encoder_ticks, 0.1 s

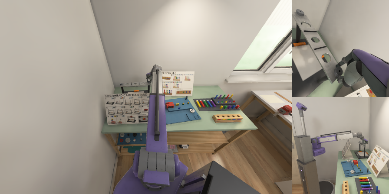R joints 53 95 225 22 -65 -38, 580 -587 1048, 0 0 -100, 94 -34 0, 2, tips 3 31 122, 25 61 123, 7 34 81, -8 30 75, -17 32 65. Torso joints 683. Base. Head -49 44. Camera 11 107 1668, 48 -54 -69, -75 -66 0
2655,3133,225,2295,1310,1621,2,3,31,122,25,61,123,7,34,81,-8,30,75,-17,32,65,683,0,0,2048,1496,2543

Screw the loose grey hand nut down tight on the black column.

2656,3133,225,2295,1310,1621,0,18,43,117,19,49,119,7,34,80,-8,30,74,-17,32,64,683,0,0,2048,1496,2543
